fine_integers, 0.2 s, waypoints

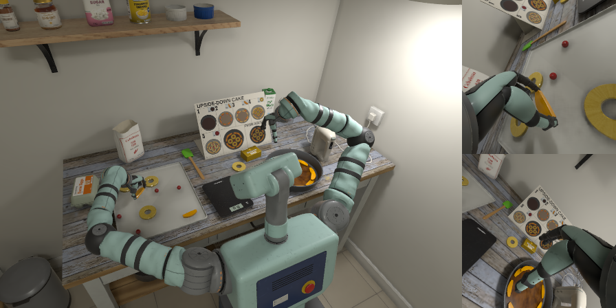R 470 -198 342, 0 0 -100, 100 0 0, 81, tips 13 -10 103, 18 89 104, 3 90 105. L 642 326 52, 0 0 -100, -72 70 0, 39, tips 13 -4 105, 13 -75 105, 6 -37 56. Base. Camera -292 339 964, 70 -34 -62, -41 -91 4
47018,-19794,34222,-22200,-22198,64,8060,1261,-1035,10330,1783,8899,10428,339,8963,10528,64236,32617,5208,12259,-28921,51,3881,1251,-437,10455,1273,-7469,10538,563,-3687,5596,0,0,0

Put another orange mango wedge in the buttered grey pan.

47004,-19789,34230,-22194,-22191,44,8060,1258,-1031,10331,1785,8896,10429,337,8961,10529,61971,31473,8667,11163,-29351,41,2406,1283,-1179,10453,1276,-6721,10547,563,-3685,5428,-1,-2,0
